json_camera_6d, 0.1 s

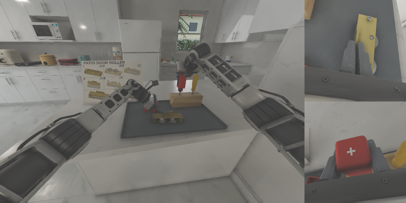R 174 -155 603, -5 15 99, 100 -3 6, 42. L 66 50 531, 78 55 31, 2 47 -88, 3. Base. Camera 349, 0 -88 -47
{"right": {"position": [0.174, -0.155, 0.603], "rotation": [-0.039, -0.988, 0.149, 0.998, -0.031, 0.055], "gripper": 0.042}, "left": {"position": [0.066, 0.050, 0.531], "rotation": [0.628, -0.692, -0.356, 0.019, 0.471, -0.882], "gripper": 0.003}, "base": [0.000, 0.000, 0.000]}

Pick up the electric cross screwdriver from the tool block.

{"right": {"position": [0.174, -0.156, 0.603], "rotation": [-0.039, -0.987, 0.157, 0.998, -0.031, 0.055], "gripper": 0.032}, "left": {"position": [0.066, 0.050, 0.530], "rotation": [0.629, -0.692, -0.356, 0.019, 0.471, -0.882], "gripper": 0.000}, "base": [0.000, 0.000, 0.000]}
